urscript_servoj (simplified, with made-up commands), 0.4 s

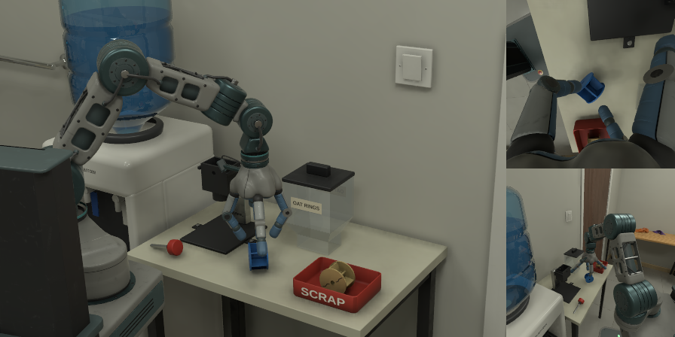R joints -51 108 28 96 0 56 9, 387 -217 870, 0 0 -100, 41 -91 0, 50, tips 0 -35 158, 124 0 138, 0 34 157, -124 0 138. Torso joints 535. Camera -1155 -788 1659, 87 33 -36, 34 -94 -4
servoj([-0.8899, 1.8895, 0.4826, 1.6837, -0.0002, 0.9736, 0.1528])
rq_move(175)
set_thumb([0.000, -0.035, 0.158])
set_index([0.124, 0.000, 0.138])
set_middle([0.000, 0.034, 0.157])
set_ring([-0.124, 0.000, 0.138])
set_torso([0.535])

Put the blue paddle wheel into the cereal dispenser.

servoj([-0.8936, 1.8972, 0.5122, 1.7091, -0.0007, 0.9188, 0.1572])
rq_move(174)
set_middle([0.000, 0.035, 0.158])
